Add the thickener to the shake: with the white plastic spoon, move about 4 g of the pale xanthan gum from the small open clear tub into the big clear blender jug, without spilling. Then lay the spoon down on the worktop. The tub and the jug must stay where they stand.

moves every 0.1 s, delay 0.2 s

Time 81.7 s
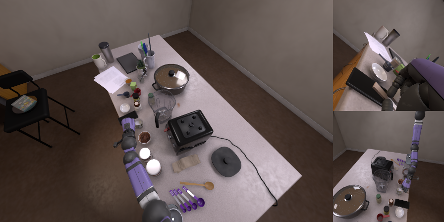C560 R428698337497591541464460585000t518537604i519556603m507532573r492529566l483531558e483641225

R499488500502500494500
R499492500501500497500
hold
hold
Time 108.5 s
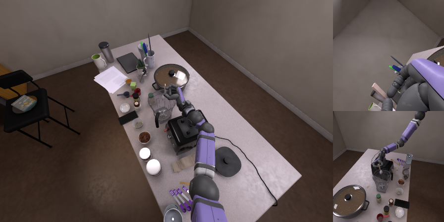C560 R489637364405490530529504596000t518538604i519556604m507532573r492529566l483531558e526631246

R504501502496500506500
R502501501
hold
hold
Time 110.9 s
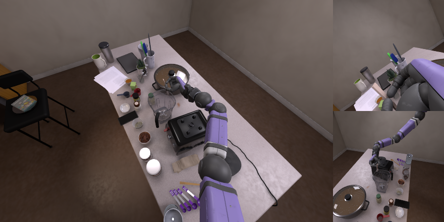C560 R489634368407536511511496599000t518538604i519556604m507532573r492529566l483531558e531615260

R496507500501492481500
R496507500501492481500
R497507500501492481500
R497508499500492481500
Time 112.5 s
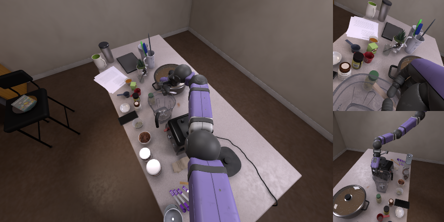C560 R486648365486597482462512592000t518538604i519556604m507532573r492529566l483531558e517595274

R499500498498498496500
hold
hold
R493499502502501501500
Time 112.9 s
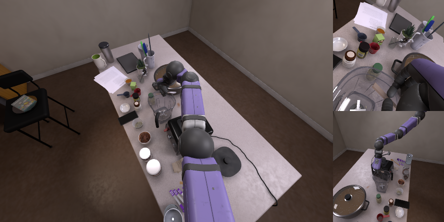C560 R486649363501597478458521589000t518538604i519556604m507532573r492529566l483531558e513593275

R483497503503502504500
R468494504504504508500
R458491506505505511500
R449492505506505514500
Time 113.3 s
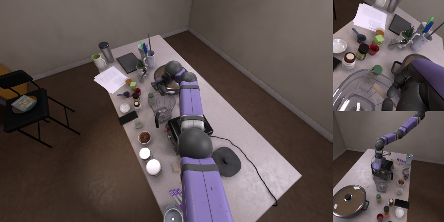C560 R481648364497598480459517590000t518538604i519556604m507532573r492529566l483531558e511595274

R447494503506505516500
R448498500505505518500
R450501497505505519500
R455506494504505520500
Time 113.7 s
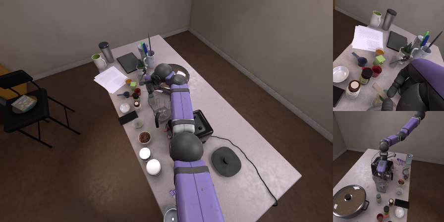C560 R460645366476596488464502593000t518538604i519556604m507532573r492529566l483531558e504600271

R458511492504505520500
R465517490503505519500
R469522486502506519500
R475527484500507519500
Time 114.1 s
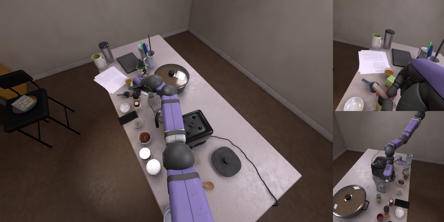C560 R441647364451587496472489595000t518538604i519556604m507532573r492529566l483531558e500611265

R479531481500508519500
R484534478499509518500
R489538474498510518500
R494539471498511517500
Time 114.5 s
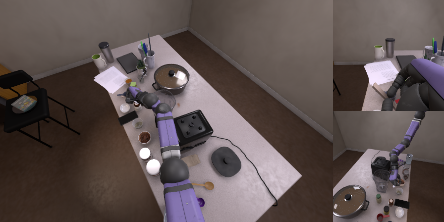C560 R430658357430571502485483597000t518538604i519556604m507532573r492529566l483531558e499626253

R499541469498511516500
R501540471498510513500
R502537478498508510500
R501532487498504506500
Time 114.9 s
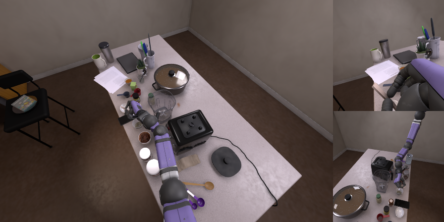C560 R428673345416554511503485599000t518538604i519556604m507532573r492529566l483531558e499639237

R500529494
R499524499
R499523499
R499520499
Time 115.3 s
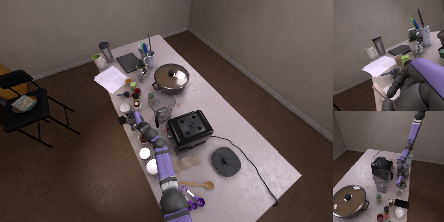C560 R436682339413548514509487599000t518538604i519556604m507532573r492529566l483531558e507636234

R500517500
R500513500500500498500
R500510500501500496500
R500508498501499493500
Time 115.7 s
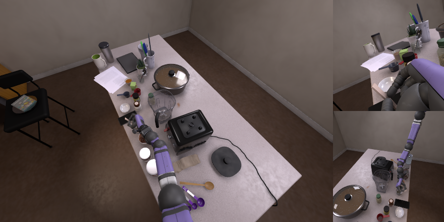C560 R428693340413548514509487599000t518538604i519556604m507532573r492529566l483531558e497637240

R500506497502498489500
R501505496502497486500
R501505496503497485500
R502505498503497485500
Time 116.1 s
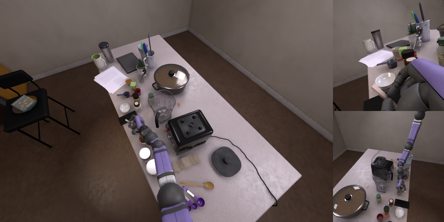C560 R428697340419557514506484599000t518538604i519556604m507532573r492529566l483531558e497638237

R501505500502498487500t499502499
R502504502502498488500
R502504502502498490500
R501502502503498491500
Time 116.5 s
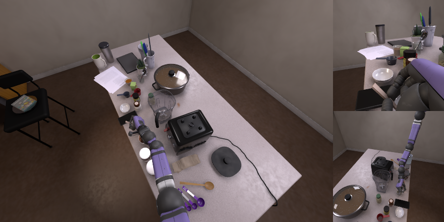C560 R429699339430570514499480598000t518538604i519556604m507532573r492529566l483531558e496639235

R500502501504499492500
R498500500505498491500
R498500499505498489500
R496499497506498487500
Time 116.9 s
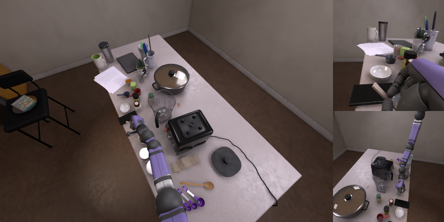C559 R436696336441579516495476597000t518538604i519556604m507532573r492529566l483531558e500635230

R495499496508498485500
R494500496509497484500
R495501496509497483500
R495502495509498482500
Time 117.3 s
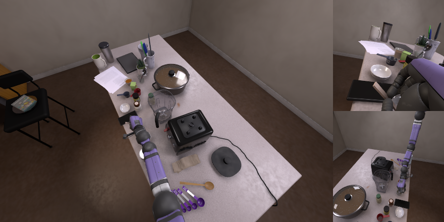C560 R429700339456587522485468594000t518538604i519556604m507532573r492529566l483531558e491641231

R495502496510499481500
R494501498509499482500
R495499499508499483500
R496496500507499484500
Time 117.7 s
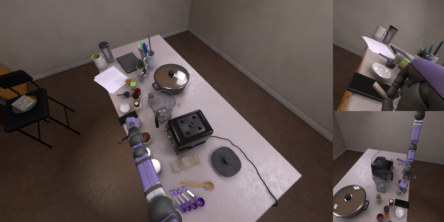C560 R428701338475592532475462589000t518538604i519556604m507532573r492529566l483531558e488641228

R497495499506500485500
R498492500505500486500
R498489500504500487500
R499486501503500488500
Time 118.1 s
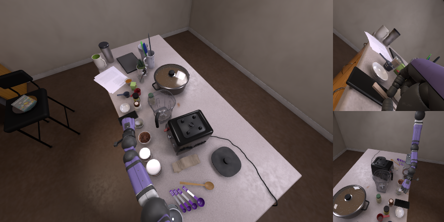C560 R427700338498591542464460585000t518538604i519556604m507532573r492529566l483531558e481640227

R499485501503500489500
R499486500502500492500
R499488500501500495500
R500493500
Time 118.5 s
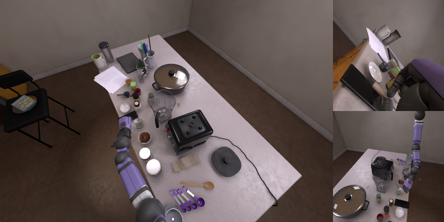C560 R427694338512588546458463583000t518538604i519556604m507532573r492529566l483531558e478639227

hold
hold
hold
hold
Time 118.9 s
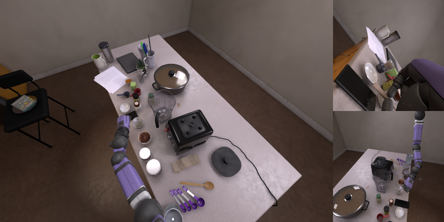C560 R427692338515587546457464583000t518538604i519556604m507532573r492529566l483531558e478639227

hold
R499501500500500502500
R498503500499500504500
R497506499497500508500
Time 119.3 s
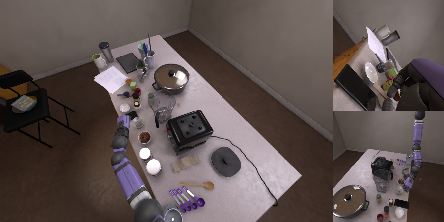C560 R427692338515587546457463583000t518538604i519556604m507532573r492529566l483531558e478639227

R495507499496500512500
R496506499496500514500
R498504499496500514500
R500500499497500514500
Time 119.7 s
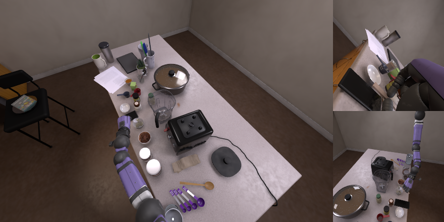C559 R432690334504590543462462584000t518538604i519556604m507532573r492529566l483531558e486635222

R501497500497500513500
R502496501497500512500
R502497501497500512500
R502497501498500513500
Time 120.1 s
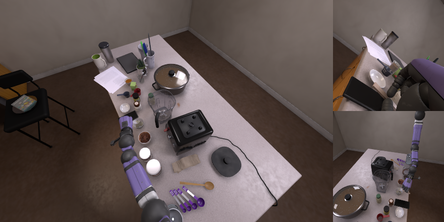C560 R425694338487591538469459586000t518538604i519556604m507532573r492529566l483531558e485642226

R503496501498500513500
R503496500498500512500
R502497500498500511500
R501498500498499508500
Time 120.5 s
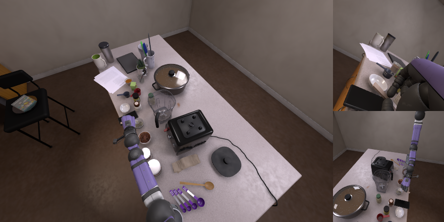C560 R425692338471589535477458588000t518538604i519556604m507532573r492529566l483531558e489643225

R501499501499499505500
R500499500499500503500
R500500500
R500500500500500500500
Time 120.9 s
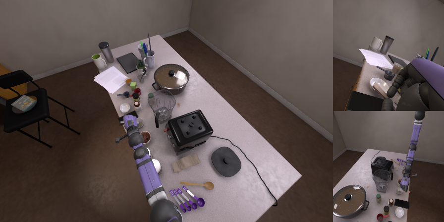C560 R425692338461586533480457588000t518538604i519556604m507532573r492529566l483531558e491643226

hold
R500500500
hold
hold
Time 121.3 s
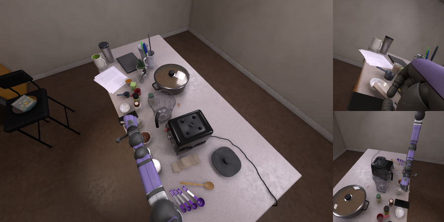C560 R425692338461586533481458589000t518538604i519556604m507532573r492529566l483531558e491643226

R500501500500500498500
R499501500501500495500
R498503499502500490500
R497504499503500487500
R497505499503500485500
